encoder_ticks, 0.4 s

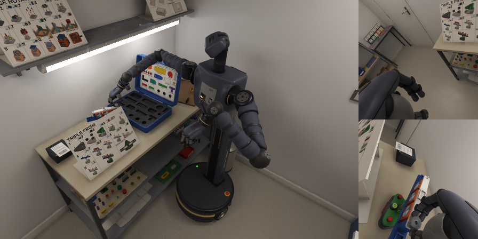R joints 93 93 -108 100 67 -43 35, 474 -551 210, -1 0 -100, 96 -28 -1, 17, tips 14 32 124, 24 64 125, 6 64 125, -9 41 57, -21 40 52. L joints 59 53 -30 133 70 -101 41, 437 202 389, -1 0 -100, -94 34 1, 21, tips 15 -29 125, 24 -65 125, 7 -65 125, -10 -41 66, -21 -39 60. Torso joints 839. Base. Camera 995 766 1192, -50 -58 -64, -77 64 2
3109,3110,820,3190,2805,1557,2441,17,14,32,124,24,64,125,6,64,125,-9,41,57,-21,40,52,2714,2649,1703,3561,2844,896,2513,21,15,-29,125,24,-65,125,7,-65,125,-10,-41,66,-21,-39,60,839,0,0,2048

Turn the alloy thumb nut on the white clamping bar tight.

3114,3005,806,3225,2598,1234,3080,3,17,48,118,22,56,123,6,57,122,-10,43,56,-21,42,51,2712,2649,1703,3560,2843,897,2511,22,15,-28,125,24,-66,126,7,-65,125,-10,-41,66,-22,-39,59,840,0,0,2048
